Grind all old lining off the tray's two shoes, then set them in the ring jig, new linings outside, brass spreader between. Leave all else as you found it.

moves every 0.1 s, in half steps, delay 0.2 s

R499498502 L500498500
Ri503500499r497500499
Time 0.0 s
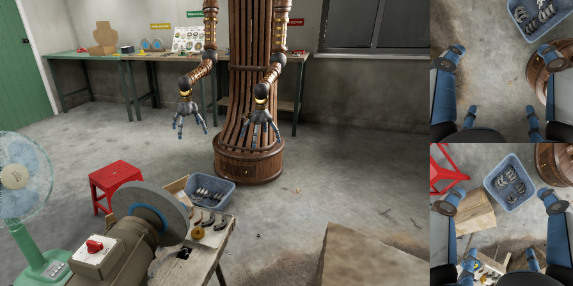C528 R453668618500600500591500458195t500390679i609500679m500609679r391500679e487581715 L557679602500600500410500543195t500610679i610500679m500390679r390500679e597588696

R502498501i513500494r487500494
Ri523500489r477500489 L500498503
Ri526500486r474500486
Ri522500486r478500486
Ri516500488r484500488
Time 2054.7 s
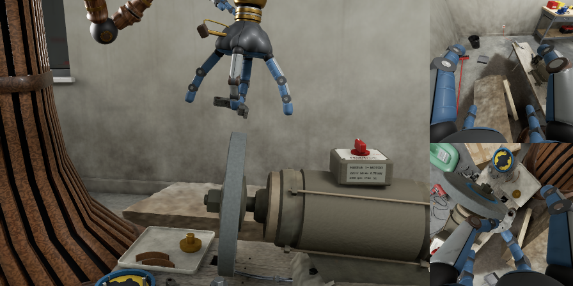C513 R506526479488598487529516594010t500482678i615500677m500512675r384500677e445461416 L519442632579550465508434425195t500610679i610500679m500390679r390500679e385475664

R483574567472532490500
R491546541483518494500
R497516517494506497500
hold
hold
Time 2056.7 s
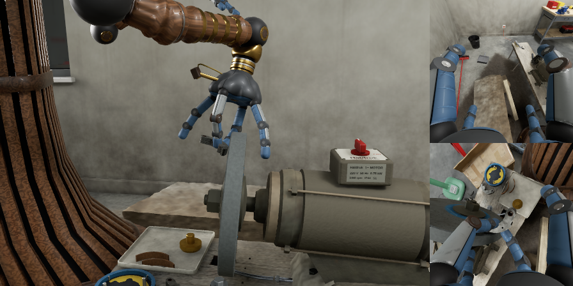C513 R501551482472592471544539581010t500481679i615500677m500511675r384500677e449470430 L520442632579550465508434425195t500610679i610500679m500390679r390500679e385475664

hold
hold
hold
hold
hold
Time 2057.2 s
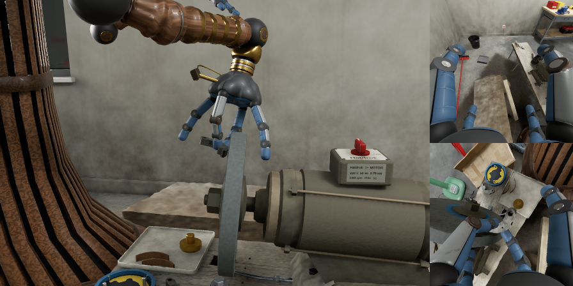C513 R501551481473592471545539581010t500481679i615500677m500511675r384500677e449470430 L520442632579550465508434425195t500610679i610500679m500390679r390500679e385475664

hold
hold
hold
hold
hold
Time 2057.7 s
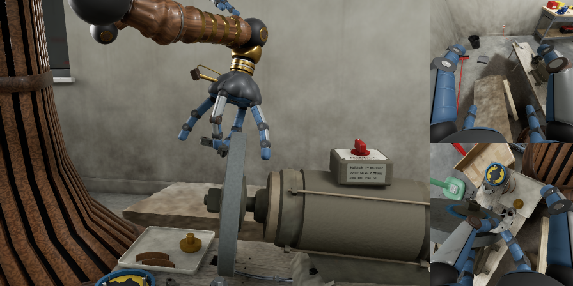C513 R501551481473592471545539581010t500481679i615500677m500511675r384500677e449470430 L520442632579550465508434425195t500610679i610500679m500390679r390500679e385475664

hold
hold
Rt500515492m502480487
hold
hold
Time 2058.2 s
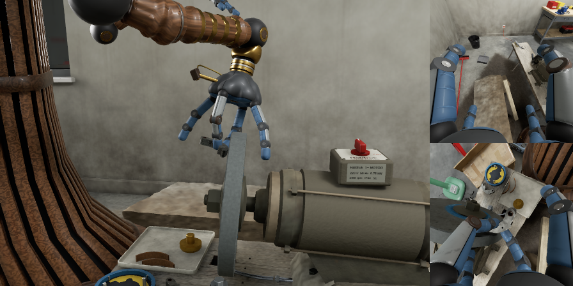C513 R501551481473592471545539581010t500481679i615500677m500511675r384500677e449470430 L520442632579550465508434425195t500610679i610500679m500390679r390500679e385475664

hold
hold
R507502502499500499500
R510502502
R510502502500500497500
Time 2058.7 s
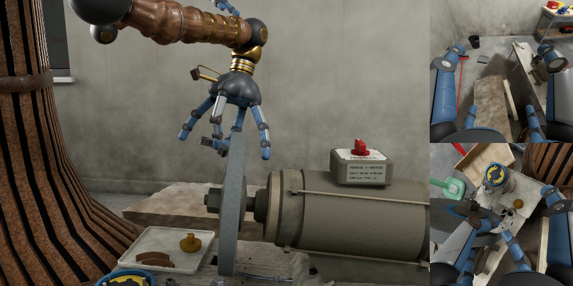C513 R501551481473592471545539581010t500482679i615500677m500512676r384500677e450470430 L520442632579550465508434425195t500610679i610500679m500390679r390500679e385475664

R508502500
R508502500
R510502502
hold
hold
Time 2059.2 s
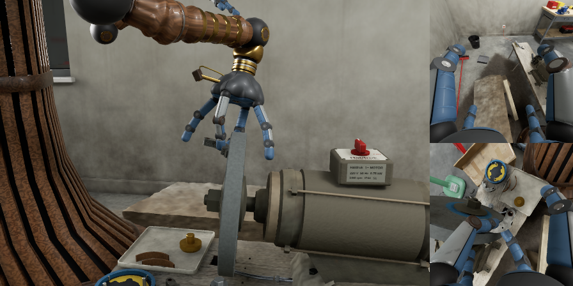C513 R503552481474592471545538581010t500481679i615500677m499512675r384500677e450470431 L519442632579550465508434425195t500610679i610500679m500390679r390500679e385475664

hold
hold
hold
hold
hold
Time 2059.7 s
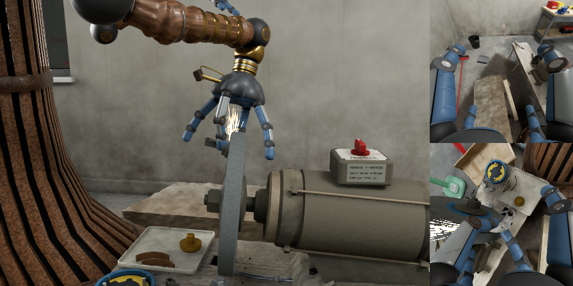C513 R503552481474592471546538580010t500481679i615500677m499511675r384500677e450470431 L519442632579550465508434425195t500610679i610500679m500390679r390500679e385475664

hold
hold
hold
hold
R506500503500498503500
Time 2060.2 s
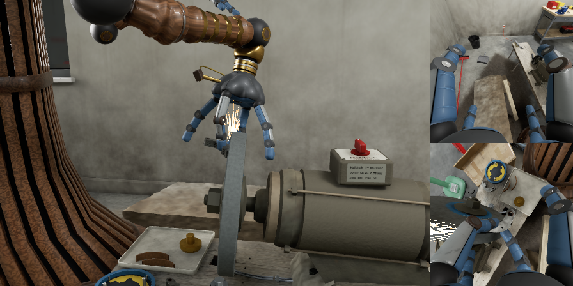C513 R503552481474592471546538580010t500481679i615500677m499511675r384500677e450470431 L519442632579550465508434425195t500610679i610500679m500390679r390500679e385475664

hold
R506502503500498503500t499516490m503481487
hold
hold
hold
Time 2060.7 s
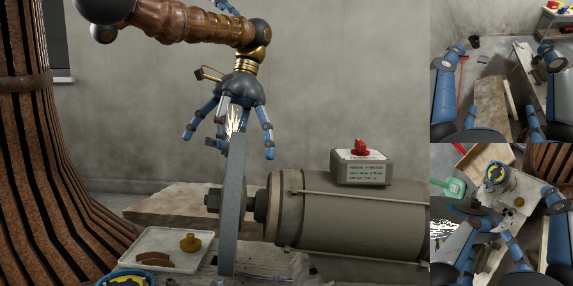C513 R503551481472591471545539580010t500481679i615500677m499511675r384500677e451470431 L519442632579550465508434425195t500610679i610500679m500390679r390500679e385475664

hold
Rm504482488
hold
hold
hold
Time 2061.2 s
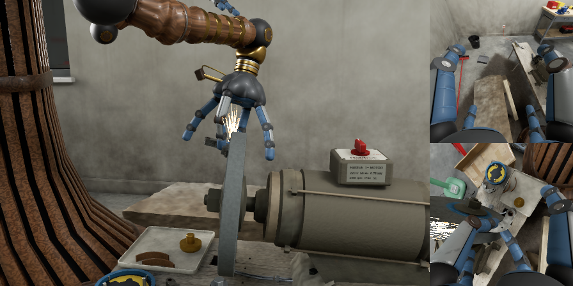C513 R503551481472591471545539580010t500481679i615500677m499511675r384500677e451470431 L519442632579550465508434425195t500610679i610500679m500390679r390500679e385475664

hold
hold
hold
hold
hold
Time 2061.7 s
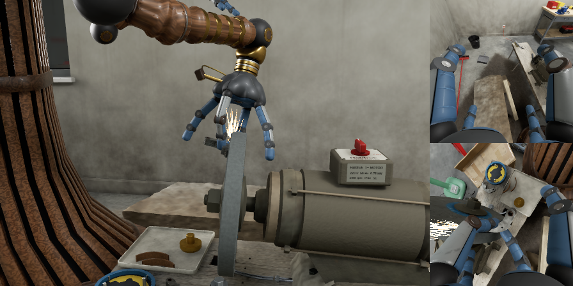C513 R503551481472591471545539580010t500481679i615500677m499511675r384500677e451470431 L519442632579550465508434425195t500610679i610500679m500390679r390500679e385475664

hold
hold
hold
hold
hold
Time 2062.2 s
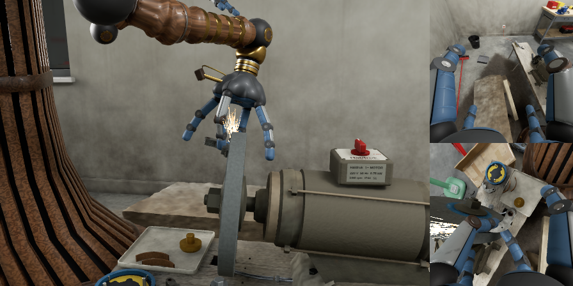C513 R503551481472591471545539580010t500481679i615500677m499511675r384500677e451470431 L519442632579550465508434425195t500610679i610500679m500390679r390500679e385475664

R506500503501498501500
R506500503501498504500
hold
Rt499517490m505483488
hold
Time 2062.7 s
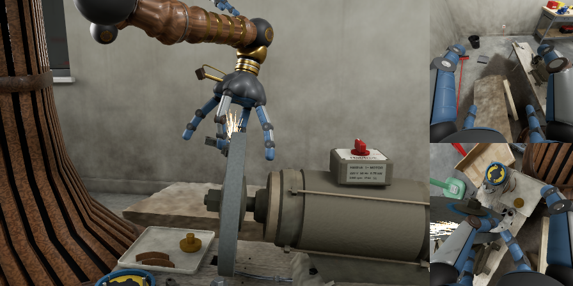C513 R503551481470591471544540580010t500481679i615500677m499511675r384500677e452470432 L519442632579550465508434425195t500610679i610500679m500390679r390500679e385475664

hold
hold
hold
hold
hold
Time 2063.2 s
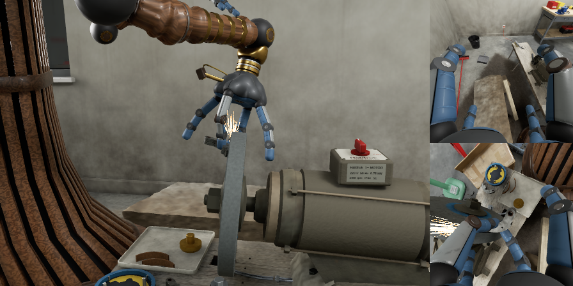C513 R503551481470591471544540580010t500481679i615500677m499511675r384500677e452470432 L519442632579550465508434425195t500610679i610500679m500390679r390500679e385475664

hold
hold
hold
hold
hold
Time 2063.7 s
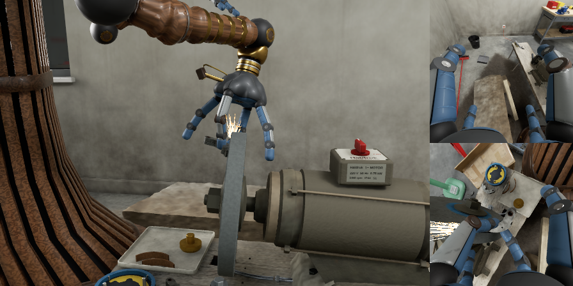C513 R503551481470591471544540580010t500481679i615500677m499511675r384500677e452470432 L519442632579550465508434425195t500610679i610500679m500390679r390500679e385475664

R497502503
R490502504499498496500
R487500504
R487498504
R492492512
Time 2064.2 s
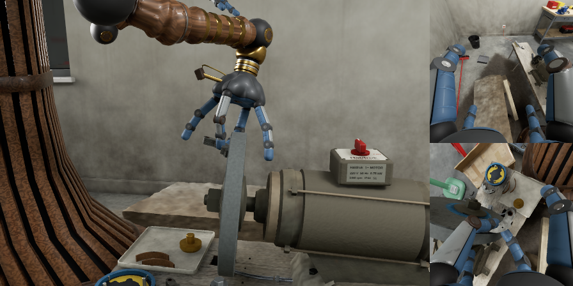C513 R502551482472591471544539581010t500482678i615500677m500511675r384500677e450470431 L520442632579550465508434425195t500610679i610500679m500390679r390500679e385475664

R496486523
R499490517
hold
hold
Rt499516490m503483489
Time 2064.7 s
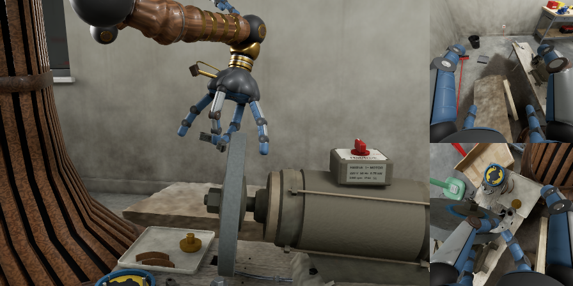C513 R500549484473592470544539581010t500482678i615500677m500511675r384500677e450471432 L520442632579550465508434425195t500610679i610500679m500390679r390500679e385475664

hold
hold
hold
hold
hold
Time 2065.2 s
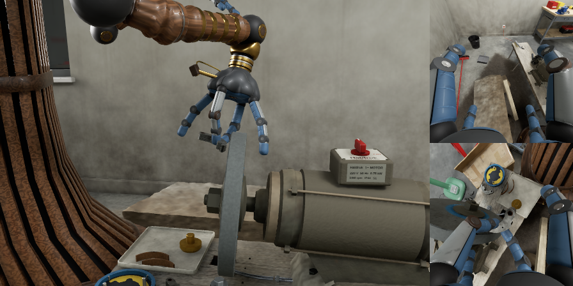C513 R500549484473591470544539581010t500482678i615500677m500511675r384500677e450471432 L520442632579550465508434425195t500610679i610500679m500390679r390500679e385475664

hold
R492466515
R481434526504496499500e491490481
R468432519516478494500e472472444
R456446503527456488500e451450406
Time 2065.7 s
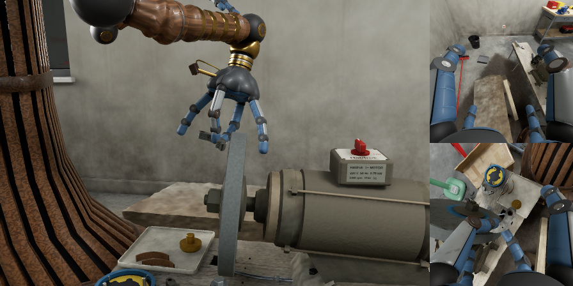C513 R499544486473592471544539581010t500482678i615500677m500511675r384500677e449471431 L520442632579550465508434425195t500610679i610500679m500390679r390500679e385475664

R451458494533444483500e436430384
R448468491532438479500e428412378
R447472490529436476500e422396381
R451474491526438476500e423392394
R469484496516460485500e446426433
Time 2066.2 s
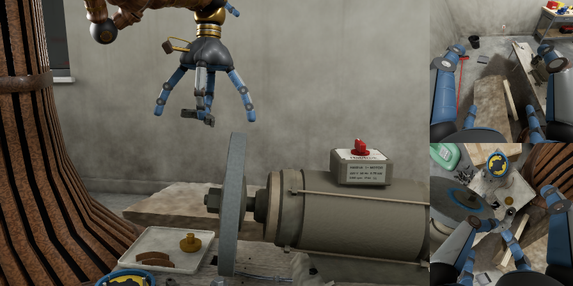C513 R488532486499599488506512599010t500482678i615500677m500511675r384500677e435452404 L519442632579550465508434425195t500610679i610500679m500390679r390500679e385475664

Re473466471
hold
hold
hold
hold
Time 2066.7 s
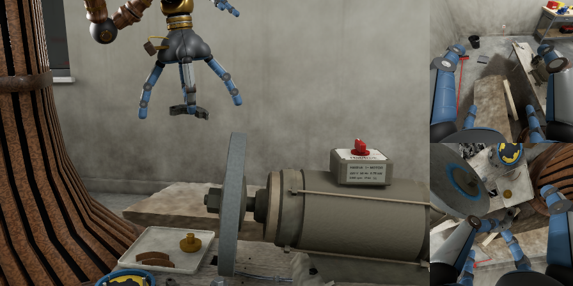C513 R483529485510600499483503598010t500482678i615500677m500511675r384500677e430444397 L520442632579550465508434425195t500610679i610500679m500390679r390500679e385475664

R500500503
R500500503500500500500
hold
hold
hold
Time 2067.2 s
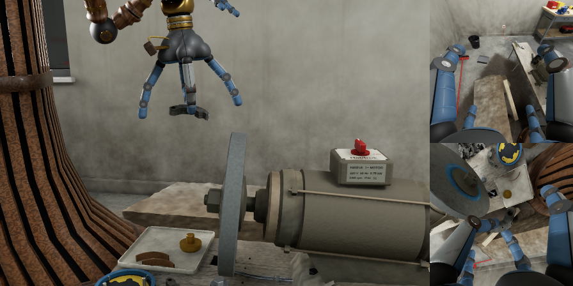C513 R482529485510600499483502599010t500482678i615500677m500511675r384500677e430444397 L519442632579550465508434425195t500610679i610500679m500390679r390500679e385475664

hold
Rm501483489
hold
hold
hold
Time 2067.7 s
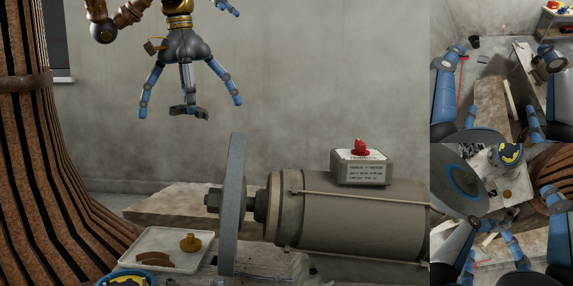C513 R482529485510600499483502599010t500482678i615500677m500511675r384500677e430444397 L519442632579550465508434425195t500610679i610500679m500390679r390500679e385475664

hold
hold
hold
hold
hold
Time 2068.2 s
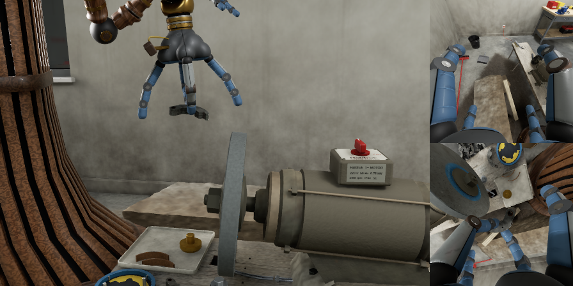C513 R482529485510600499483502599010t500482678i615500677m500511675r384500677e430444397 L520442632579550465508434425195t500610679i610500679m500390679r390500679e385475664

hold
hold
hold
hold
hold
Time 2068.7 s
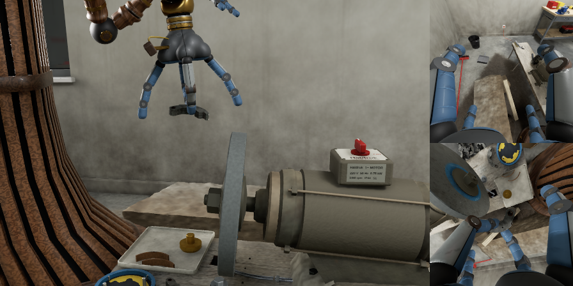C513 R482529485510600499483502599010t500482678i615500677m500511675r384500677e430444397 L520442632579550465508434425195t500610679i610500679m500390679r390500679e385475664

hold
hold
hold
hold
hold
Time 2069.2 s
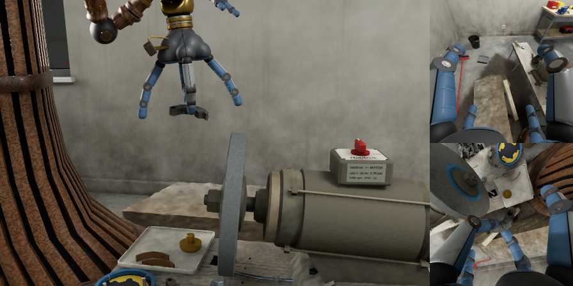C513 R482529485510600499483502599010t500482678i615500677m500511675r384500677e430444397 L520442632579550465508434425195t500610679i610500679m500390679r390500679e385475664

hold
hold
hold
hold
hold
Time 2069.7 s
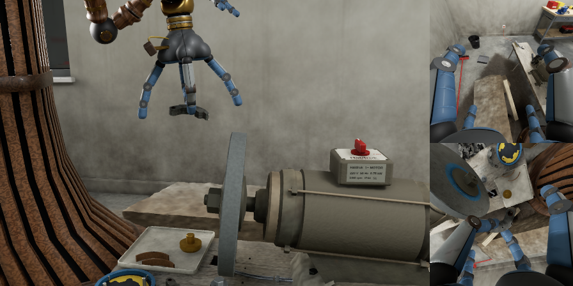C513 R482529485510600499483502599010t500482678i615500677m500511675r384500677e430444397 L520442632579550465508434425195t500610679i610500679m500390679r390500679e385475664

hold
hold
hold
hold
hold
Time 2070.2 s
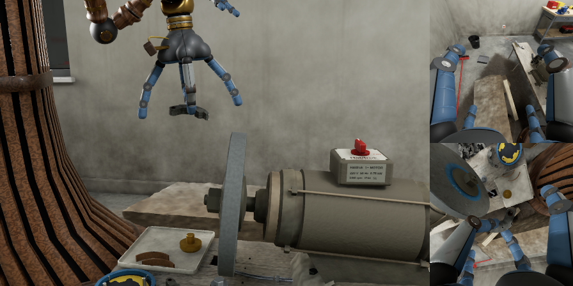C513 R482529485510600499483502599010t500482678i615500677m500511675r384500677e430444397 L520442632579550465508434425195t500610679i610500679m500390679r390500679e385475664

hold
hold
hold
hold
hold
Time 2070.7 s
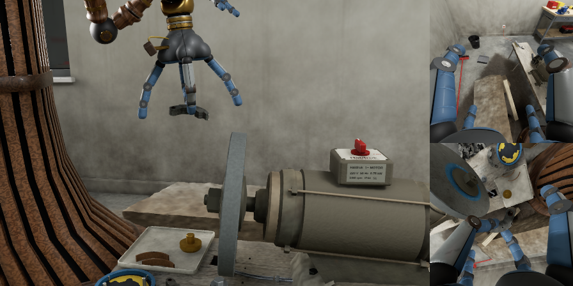C513 R482529485510600499483502599010t500482678i615500677m500511675r384500677e430444397 L520442632579550465508434425195t500610679i610500679m500390679r390500679e385475664

hold
hold
hold
hold
hold
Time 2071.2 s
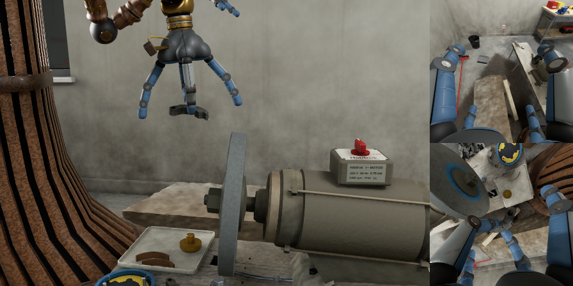C513 R482529485510600499483502599010t500482678i615500677m500511675r384500677e430444397 L520442632579550465508434425195t500610679i610500679m500390679r390500679e385475664

R544494495494528511500
R587486485489556524500
R607484480488562528500e566556559
R609486470485554525500m500483490
R601494453491532519500
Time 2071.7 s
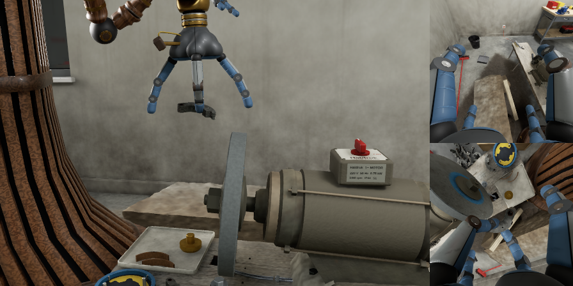C513 R493527483497600494509506599010t500482678i615500677m500511675r384500677e439453406 L519442632579550465508434425195t500610679i610500679m500390679r390500679e385475664

R590502435502506514500
R585506421510492510500
R584508420511486506500
R584510420513484505500
R582510421513486505500
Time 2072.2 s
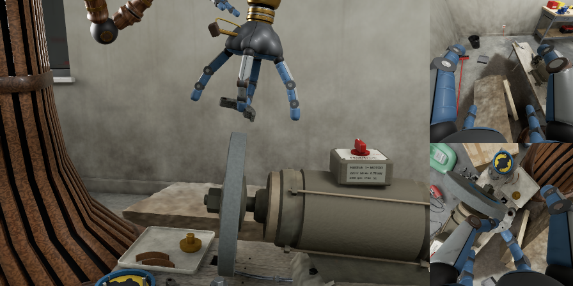C513 R518526466479598495522510597010t500482678i615500677m500511675r384500677e452450408 L519442632579550465508434425195t500610679i610500679m500390679r390500679e385475664

R573514429511488506500
R559522443510490505500
R535532470504494502500
R514536492
R514524509e499520517
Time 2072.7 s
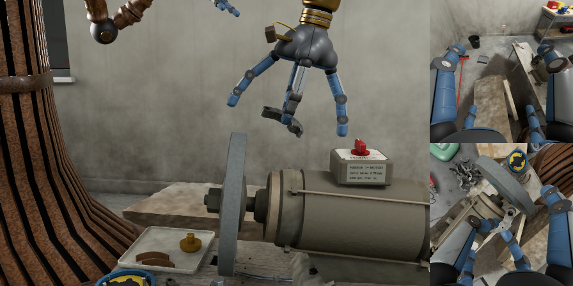C513 R537531447473596504510499599010t500482678i615500677m500511675r384500677e462444408 L520442632579550465508434425195t500610679i610500679m500390679r390500679e385475664

R524508514e502526526
R529502511e509516522
R532502505e518498511
R534502496e520492506
R533504489e518490505
